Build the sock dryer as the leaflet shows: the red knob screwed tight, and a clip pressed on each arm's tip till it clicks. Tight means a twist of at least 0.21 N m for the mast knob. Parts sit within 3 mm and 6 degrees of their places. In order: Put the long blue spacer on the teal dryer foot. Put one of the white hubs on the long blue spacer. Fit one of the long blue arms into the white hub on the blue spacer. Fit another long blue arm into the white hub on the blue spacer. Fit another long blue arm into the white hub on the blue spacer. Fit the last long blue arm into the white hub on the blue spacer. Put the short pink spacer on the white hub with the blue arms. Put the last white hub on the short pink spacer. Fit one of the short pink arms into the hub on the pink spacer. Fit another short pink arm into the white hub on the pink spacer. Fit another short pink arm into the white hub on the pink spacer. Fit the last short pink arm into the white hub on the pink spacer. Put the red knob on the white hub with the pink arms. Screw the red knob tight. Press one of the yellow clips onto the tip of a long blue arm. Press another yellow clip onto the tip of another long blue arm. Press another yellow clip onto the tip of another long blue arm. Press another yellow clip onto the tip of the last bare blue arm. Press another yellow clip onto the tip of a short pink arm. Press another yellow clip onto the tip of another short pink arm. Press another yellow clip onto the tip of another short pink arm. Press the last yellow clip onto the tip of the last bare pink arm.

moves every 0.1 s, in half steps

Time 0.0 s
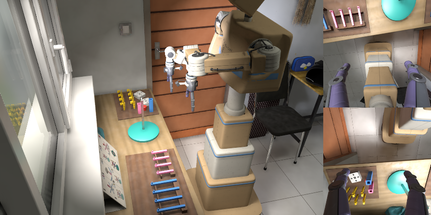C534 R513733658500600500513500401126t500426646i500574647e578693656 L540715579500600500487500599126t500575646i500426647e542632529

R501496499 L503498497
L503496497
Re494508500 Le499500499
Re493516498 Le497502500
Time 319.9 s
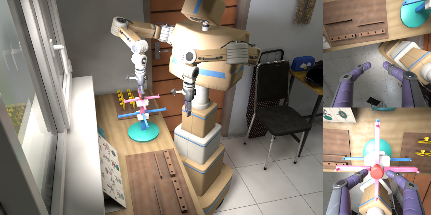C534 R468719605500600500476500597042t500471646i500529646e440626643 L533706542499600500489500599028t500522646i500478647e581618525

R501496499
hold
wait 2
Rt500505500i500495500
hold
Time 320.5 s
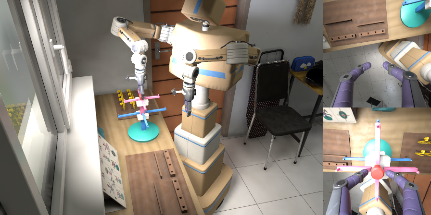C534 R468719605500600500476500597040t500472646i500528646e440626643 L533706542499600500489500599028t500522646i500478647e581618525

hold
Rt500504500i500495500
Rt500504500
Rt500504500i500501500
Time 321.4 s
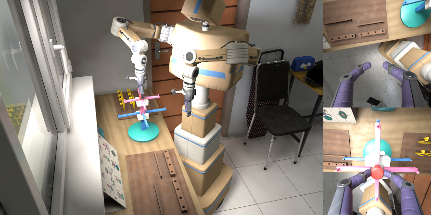C534 R468719605500600500476500597025t500480645i500521646e440626643 L533706542499600500489500599028t500522646i500478647e581618525

R504496501500508500500t500532483i500455472
R504496501500516500500
R504496501500524500500
R504496501500526500500
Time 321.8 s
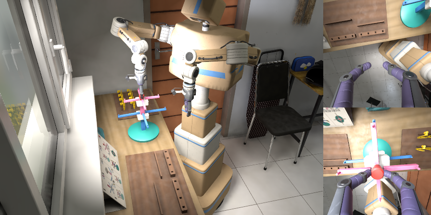C534 R468719605500600500489500599024t500480645i500521646e439626643 L533706542499600500489500599028t500522646i500478647e581618525

R504496501500528500500
R504496501500528500500
R504496501500530500500
R504496501500530500500
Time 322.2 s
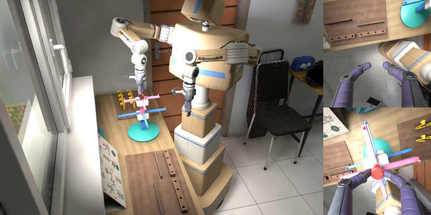C534 R468719605500600500509500600024t500480645i500521646e439627643 L533706542499600500489500599028t500522646i500478647e581618525

R504496501500528500500
R504496501500528500500
R504496501500530500500
R504496501500530500500
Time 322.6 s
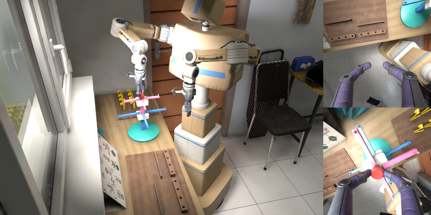C534 R468719605500600500530500596024t500480645i500521646e439627643 L533706542499600500489500599028t500522646i500478647e581618525

R504496501501528501500
R504496501501528501500
R503496500500530500500e503496497
R503496500500530500500
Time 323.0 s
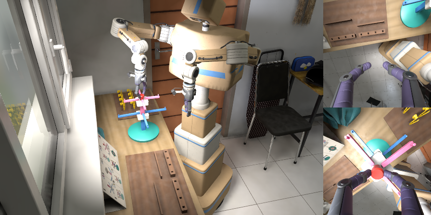C534 R468719605500600500548500588024t500480645i500521646e439627643 L533706542499600500489500599028t500522646i500478647e581618525

R504496501500528500500
R504496501500530500500
R503496500500530500500
R504496501499528501500
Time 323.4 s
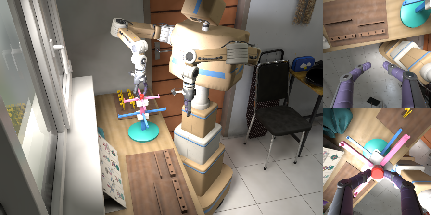C534 R468719605500600500565500576024t500480645i500521646e439627643 L533706542499600500489500599028t500522646i500478647e581618525

R504496501499530501500
R503496500500530500500e503494497
R503496500500530500500e506488494
R503496500500526500500
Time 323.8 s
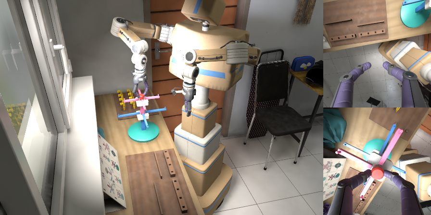C534 R468719605500600500579500561024t500480645i500521646e439626643 L533706542499600500489500599028t500522646i500478647e581618525

R503496500500520500500e503492497
R503496500500514500500
hold
hold
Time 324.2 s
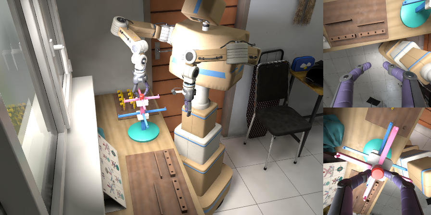C534 R468719605500600500584500555024t500480645i500521646e440625643 L533706542499600500489500599028t500522646i500478647e581618525

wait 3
Rt500517493i500474489
Rt500499500i500499500
Rt500498500i500502500
Rt500496500i500504500
Rt500494500i500505500
Rt500493500i500506500
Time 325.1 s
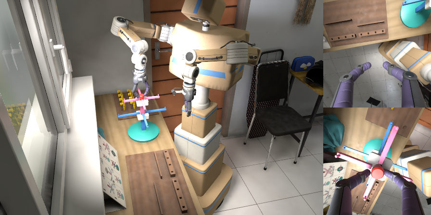C534 R468719604500600500584500554034t500475645i500525646e440625643 L533706542499600500489500599028t500522646i500478647e581618525

Ri500504500
Ri500502500
hold
Rt500500501
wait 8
R504498501
hold
hold
hold
R503496503t500506500i500495500
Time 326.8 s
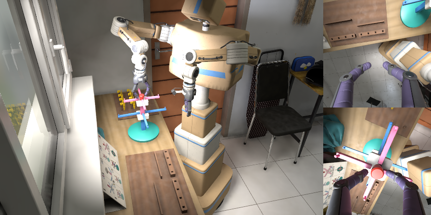C534 R468719605500600500584500554042t500470646i500529646e440625643 L533706542499600500489500599028t500522646i500478647e581618525

hold
Rt500506500
Rt500506500i500496500
Rt500506500i500496500
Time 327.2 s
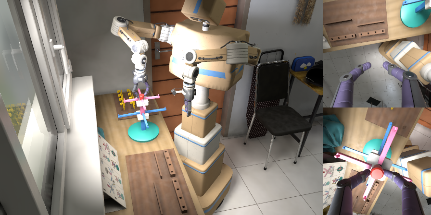C534 R468719605500600500584500554031t500477646i500524646e440625643 L533706542499600500489500599028t500522646i500478647e581618525

Rt500500499i500496500
R504498501t500507498i500492498
Rt500520492i500474490
Rt500532485i500460478
Rt500535481i500456472
R504496501500502500500i500455472
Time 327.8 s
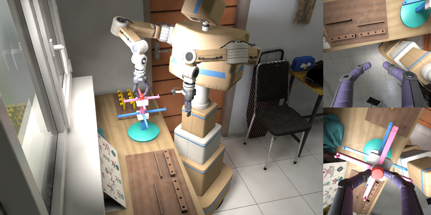C534 R468719605500600500584500554024t500480646i500521646e440625643 L533706542499600500489500599028t500522646i500478647e581617525

R504496501500508500500
R504496501500514500500
R504496501500522500500
R504496501500526500500
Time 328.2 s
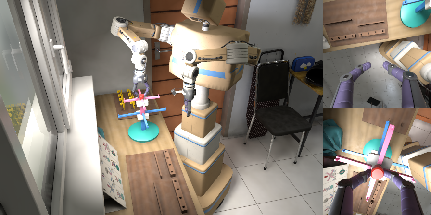C534 R468719605500600500589500545024t500480646i500521646e440626643 L533706542499600500489500599028t500522646i500478647e581617525

R504496501500528500500
R504496501500528500500
R504496501500528500500
R504496501500524500500
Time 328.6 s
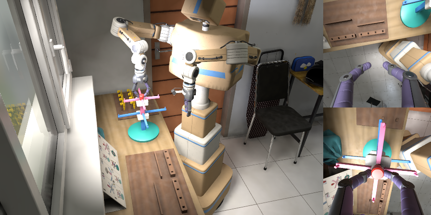C534 R468719605500600500596500528024t500480646i500521646e439626643 L533706542499600500489500599028t500522646i500478647e581617525

R504496501500520500500
R504496501500514500500
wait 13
Rt500518493i500474490
Rt500499500i500499500
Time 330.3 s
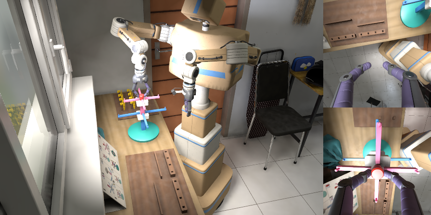C534 R468719605500600500598500521025t500480646i500521646e439626643 L533706542499600500489500599028t500522646i500478647e581617525

Rt500498500i500502500
Rt500497500i500504500
Rt500493500i500507500
Rt500493500i500507500
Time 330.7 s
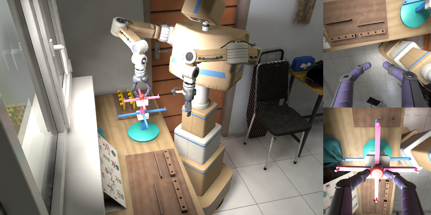C534 R468719605500600500598500520034t500475646i500525646e439626643 L533706542499600500489500599028t500522646i500478647e581617525

Ri500504500
Rt500499500i500501500
hold
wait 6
R504480501t500505500i500495500
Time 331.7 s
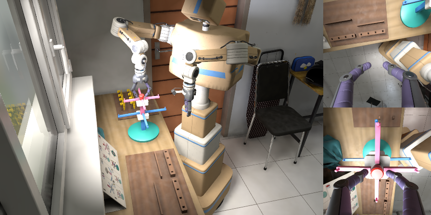C534 R468719605500600500598500520042t500471646i500529646e439626643 L533706542499600500489500599028t500522646i500478647e581618525

R501462501
R490450507500506500500t500505500
R473450515500514500500t500504499i500496499e502462537
R446474536500528500500t500510497i500487496e492472561
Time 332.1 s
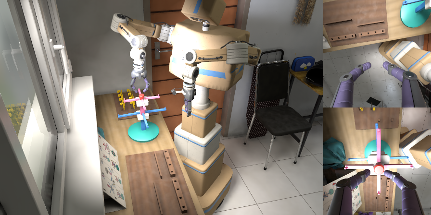C534 R466711606500600500599500516031t500477646i500524646e439621648 L533706542499600500489500599028t500522646i500478647e581618525

R421506557500540500500t500503499i500496499e479504582
R411532575500546500500t500497501i500502501e472534594
R417546581501544501500
R424554588501544501500
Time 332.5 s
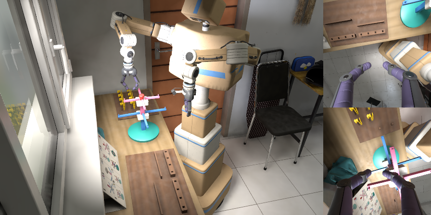C534 R449716620501600500599499486027t500478646i500521646e435625667 L533706542499600500489500599028t500522646i500478647e581618525

R431558590501544501500
R439560590500540503500
R444562591500538503500
R449564594500536503500
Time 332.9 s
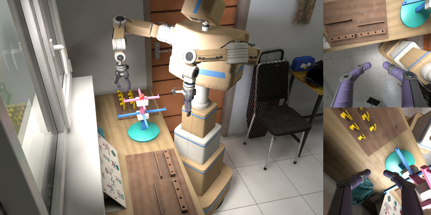C534 R435729639501600499590499457030t500476646i500523646e435637687 L533706542499600500489500599028t500522646i500478647e582618525

R451564598501536501500e520556581
R456562598501534501500
R460562600500532503500
R462560601500530503500
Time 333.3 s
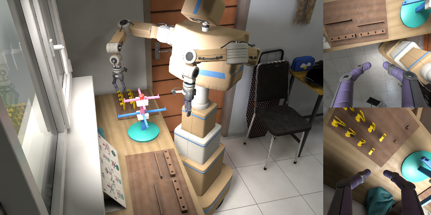C534 R425743659501600499577499436030t500476646i500523646e441647704 L533706542499600500489500599028t500522646i500478647e582618525

R465560607501530501500
R467558610501528501500e524508536
R472556609500526503500e514502526
R474552611500524503500e510500519
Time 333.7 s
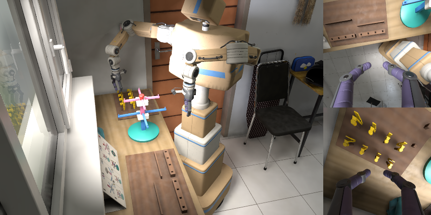C534 R418756682501600500562499422030t500476646i500523646e446650712 L533706542499600500489500599028t500522646i500478647e582618525

R479546613500522503500e506500511
R482536604500518503500e503500506
R486526589500514503500e497502500
R492516566500510503500e496504499
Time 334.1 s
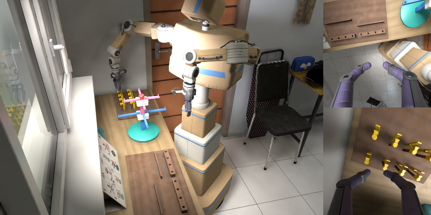C534 R414765704501600500551500414030t500476646i500523646e447650713 L533706542499600500489500599028t500522646i500478647e582618525

R498508544
R501502524
hold
hold
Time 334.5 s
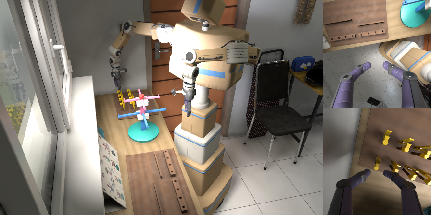C534 R413767710500600500550500413030t500476646i500523646e447650713 L533706542499600500489500599028t500522646i500478647e582618525

hold
hold
R503496500500502500500
R503496497
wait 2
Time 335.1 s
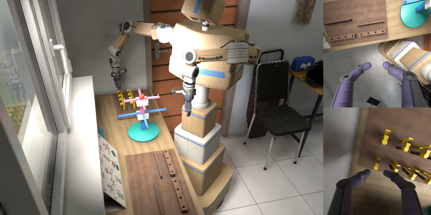C534 R413767710500600500549500413030t500476646i500523646e447650713 L533706542499600500489500599028t500522646i500478647e582618525

hold
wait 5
R503504503500498500500
R501514504
R501526504
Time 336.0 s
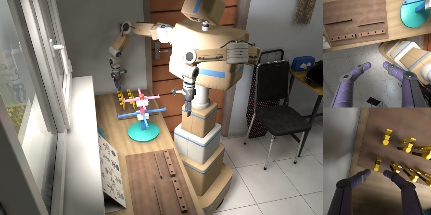C534 R413769710500600500549500413030t500476646i500523646e446651712 L533706542499600500489500599028t500522646i500478647e582618525

R501532504500498500500
R501528501
R503520500
hold
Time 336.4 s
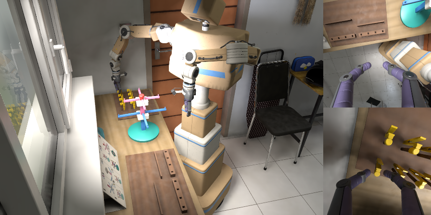C534 R413775711501600500550499414030t500476646i500523646e443655706 L533706542499600500489500599028t500522646i500478647e582618525

R504500501
hold
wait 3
R500496500
hold
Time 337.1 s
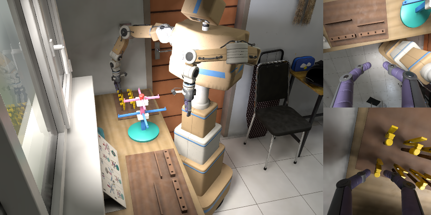C534 R413775711500600500550500414030t500476646i500523646e443656706 L533706542499600500489500599028t500522646i500478647e582618525

R501494501
hold
R503496500
hold
Rt500505500i500496500
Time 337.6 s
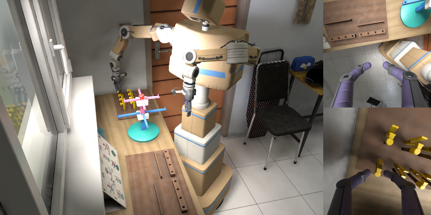C534 R413775711500600500550500414030t500477646i500523646e443656706 L533706542499600500489500599028t500522646i500478647e582618525

hold
Rt500505500
Rt500505500i500496500
Rt500505500i500496500
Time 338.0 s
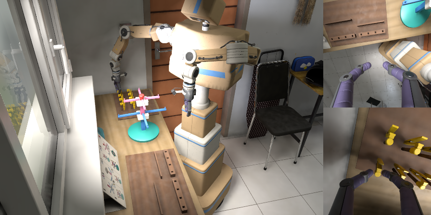C534 R413775711500600500550500414018t500484646i500518646e443656706 L533706542499600500489500599028t500522646i500478647e582618525

Rt500505500i500496500
Rt500505500i500496500
Rt500505500i500496500
Rt500501500i500499500
Rt500512494i500482492
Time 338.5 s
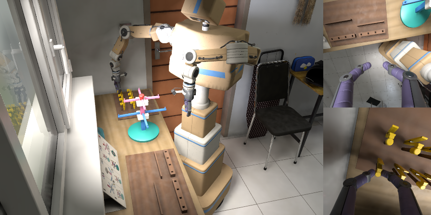C534 R413775711500600500550500414011t500488647i500515647e443656706 L533706542499600500489500599028t500522646i500478647e582618525

Rt500524486i500466480
Rt500531480i500457469
hold
Ri500457470
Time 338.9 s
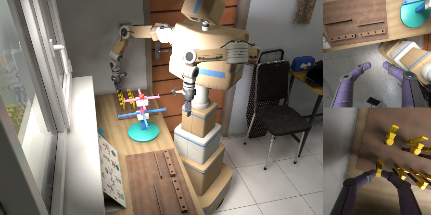C534 R413775711500600500550500414007t500490645i500513645e443656706 L533706542499600500489500599028t500522646i500478647e582618525

R503488500
R504474499
R504460499
R503452500
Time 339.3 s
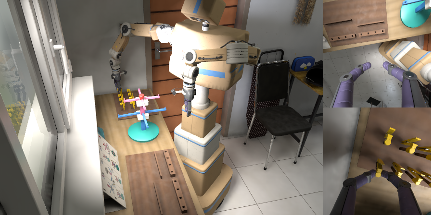C534 R413770711500600500550500414007t500490645i500513645e445653709 L533706542499600500489500599028t500522646i500478647e582618525

R501446499
R501446496500496500500
R496448479501480499500
R488452453501456499500
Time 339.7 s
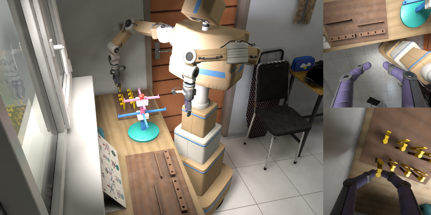C534 R412760708500600500558500419007t500490645i500513645e449648716 L533706542499600500489500599028t500522646i500478647e582618525

R481454426501434499500
R481458409500420497500
R486462399500412497500
R493466395500410497500
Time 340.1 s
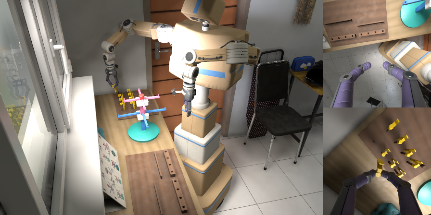C534 R408752689501600500593499464007t500490645i500513645e446648712 L533706542499600500489500599028t500522646i500478647e581618525

R499468392500408500500
R506472391500410500500
R513474390501412499500
R521476387501410499500
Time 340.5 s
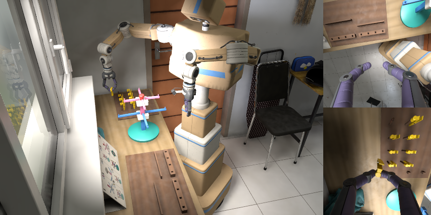C534 R408746666501600502596499529007t500490645i500513645e440650701 L533706542499600500489500599028t500522646i500478647e582618525

R530480384501412499500
R537482386501412499500
R542484389501416499500
R547486387501416499500
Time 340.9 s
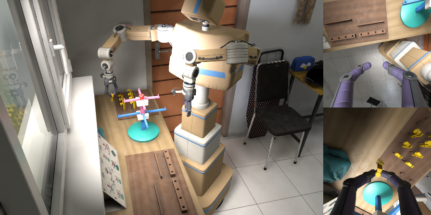C534 R415744642500600503560497580007t500490645i500513645e434651686 L533706542499600500489500599028t500522646i500478647e581618525

R548488389500418497500
R550490390500418497500e493494401
R550492390500416500500e499482392
R547492393500414500500e507480390
